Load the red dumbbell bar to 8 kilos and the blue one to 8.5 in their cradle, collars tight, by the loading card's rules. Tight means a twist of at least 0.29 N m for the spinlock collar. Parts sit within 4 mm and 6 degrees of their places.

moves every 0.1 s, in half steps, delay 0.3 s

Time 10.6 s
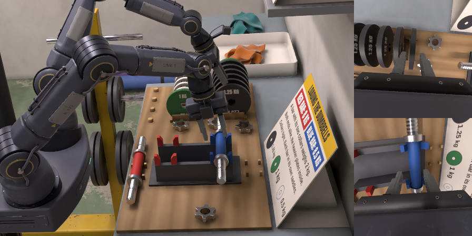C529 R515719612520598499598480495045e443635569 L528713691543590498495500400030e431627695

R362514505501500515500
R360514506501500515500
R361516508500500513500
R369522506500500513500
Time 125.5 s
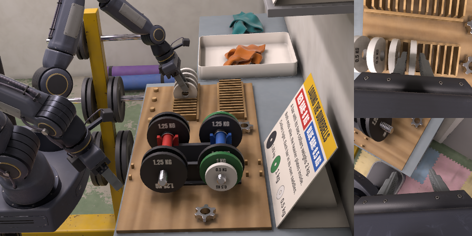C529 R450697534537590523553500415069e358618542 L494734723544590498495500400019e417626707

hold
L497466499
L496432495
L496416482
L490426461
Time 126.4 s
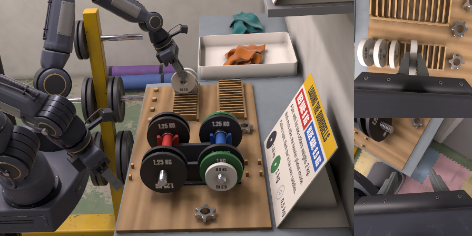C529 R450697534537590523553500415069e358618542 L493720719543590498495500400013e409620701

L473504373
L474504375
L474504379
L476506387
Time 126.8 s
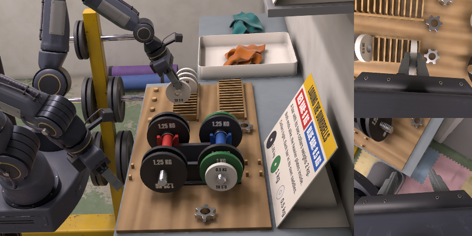C529 R450697534537590523553500415069e358618542 L488719693543590498495500400013e403617696

L479510403
L485514423
L490518443498500501500
L493520459
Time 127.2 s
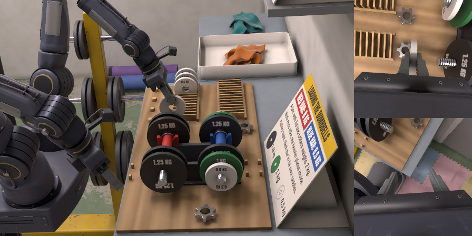C529 R450697534537590523553500415069e358618542 L484720669543590498495500400013e404615692

L495514476
hold
hold
hold
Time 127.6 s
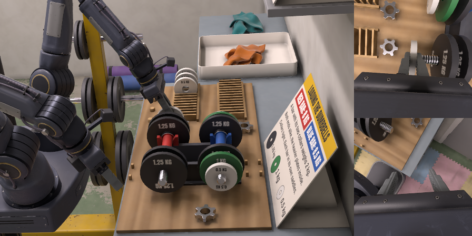C529 R450697534537590523553500415069e358618542 L482724658543590498495500400013e409615687

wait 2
L498498496
L497498490501500497500
L498500483
L497500479
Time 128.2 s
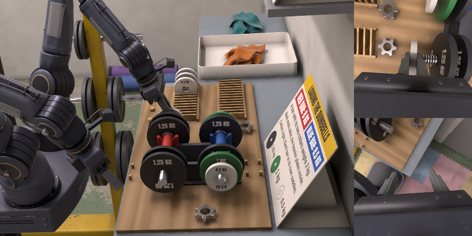C529 R450697534537590523553500415069e358618542 L482724658543590497495500400013e410615686

L497500475
L496500473
L496502473
L497504475500500500510
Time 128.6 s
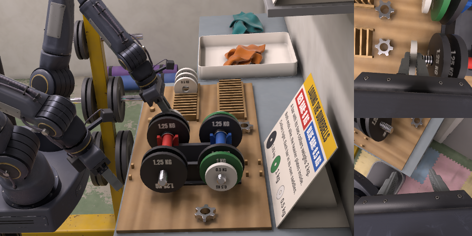C529 R450697534537590523553500415069e358618542 L482724654544590498495500400013e411615684

L497502484500500500506
hold
hold
L497502499
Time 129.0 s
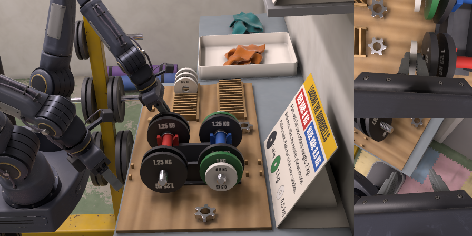C529 R450697534537590523553500415069e358618542 L482724649544590498495500400013e413615681

hold
hold
hold
hold
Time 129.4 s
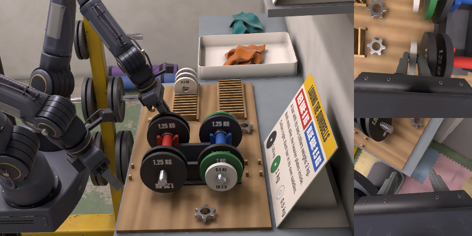C529 R450697534537590523553500415069e358618542 L482724649544590498495500400019e413615681

hold
hold
hold
L499504503
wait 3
L498478501
L498452501
L498426505
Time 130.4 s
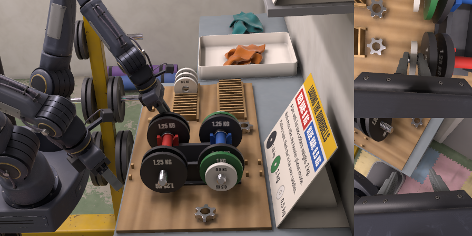C529 R450697534537590523553500415069e358618542 L482724649544590498495500400019e413615681

L499418516500500500510
L502446555
L507486597
L511516624
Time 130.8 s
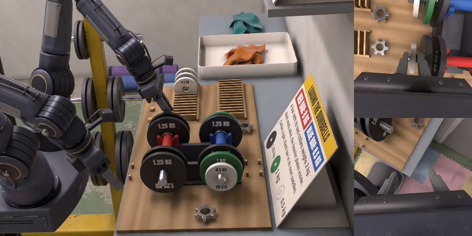C529 R450697534537590524553500415069e358618542 L482715649544590498495500400019e407614686

L513526636
L512530634
L512530634
L511528632
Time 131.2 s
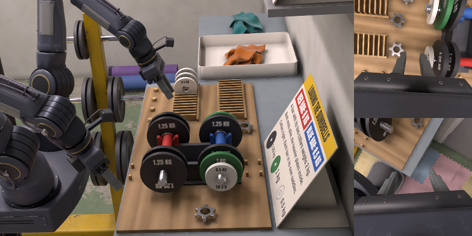C529 R450697534537590524553500415069e358618542 L483709666544590498495500400029e398615693

L511528632
L513530636
L514530633
L512528625
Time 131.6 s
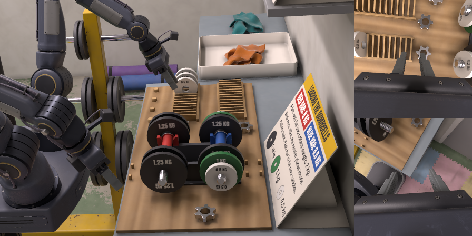C529 R450697534537590523553500415069e358618542 L486714690544590498495500400029e398616695

L509526614
L506522586
L503520556
L502512526
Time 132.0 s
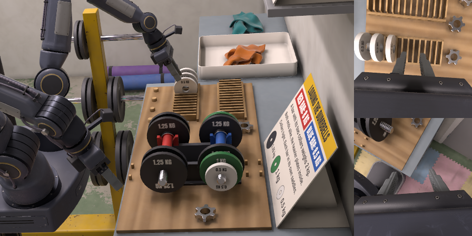C529 R450697534537590523553500415069e358618542 L489720720544590498495500400029e407619699

L500504509
hold
hold
hold
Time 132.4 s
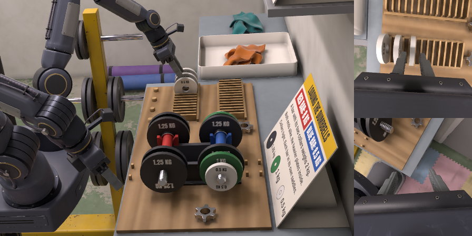C529 R450697534537590523553500415069e358618542 L490724733544590498495500400029e413623704

hold
hold
L498500496
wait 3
L506522499
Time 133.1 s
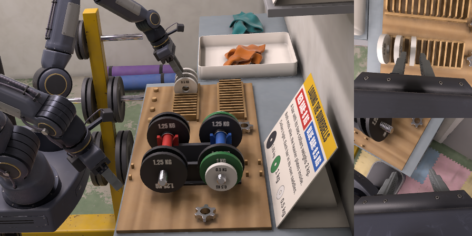C529 R450697534537590523553500415069e358618542 L490724733544590498495500400029e412623704

L515542499
L520552499
L520544499
L511528499500500500500
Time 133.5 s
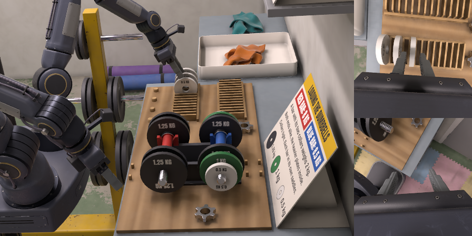C529 R450697534537590523553500415069e358618542 L491726733544590498495500400029e413623704

hold
hold
L498500501500500500478
hold
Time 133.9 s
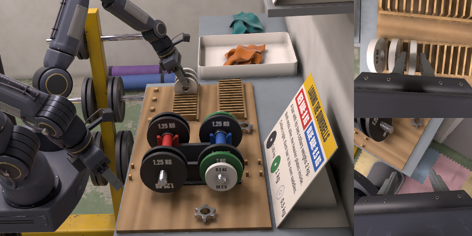C529 R450697534537590523553500415069e358618542 L495734733543590498495500400029e420627707

hold
hold
hold
hold
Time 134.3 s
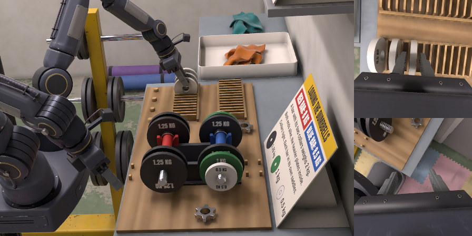C529 R450697534537590523553500415069e358618542 L495734733543590498495500400028e420627707

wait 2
L497466499
L498432496
L498410483
L494416461
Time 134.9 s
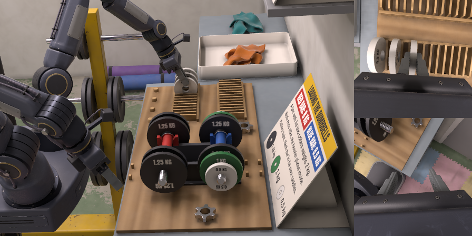C529 R450697534537590523553500415069e358618542 L495734733543590498495500400013e420627707

L490432425
L487450393
L485462369
L486464371
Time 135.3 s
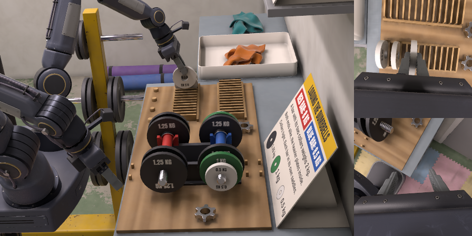C529 R450697534537590523553500415069e358618542 L494719729543590498495500400013e413621701

L486464367
L484466367
L485466369
L485464369
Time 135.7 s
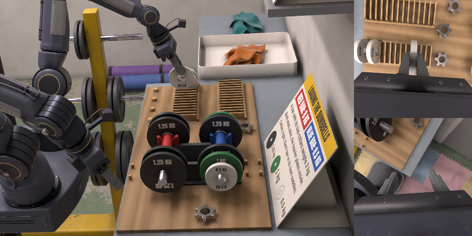C529 R450697534537590523553500415069e358618542 L492710706543590498495500400013e401616695

L485464369
L486464371
L485466369
L484470372
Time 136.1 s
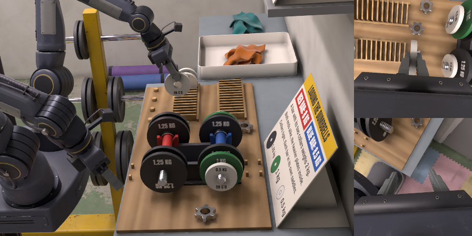C529 R450697534537590523553500415069e358618542 L489704682543590498495501400013e396615694

L484478367
L485486369
L485494369
L483494366
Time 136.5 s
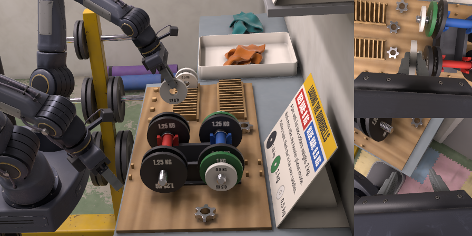C529 R450697534537590523553500415069e358618542 L486697652543590498495500400013e399615691

L484494367
L484490367
L483490366
L483492370
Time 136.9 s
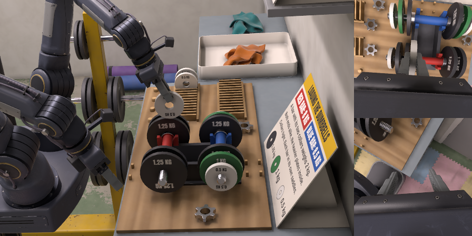C529 R450697534537590523553500415069e358618542 L484695625543590498495501400013e409614680

L483496366
L485504369
L484526376
L485552387
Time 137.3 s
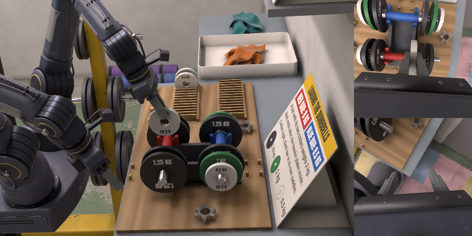C529 R450697534537590523553500415069e358618542 L481693598543590498495500400013e418615663

L489576419
L493592450
L497594484
L497590504
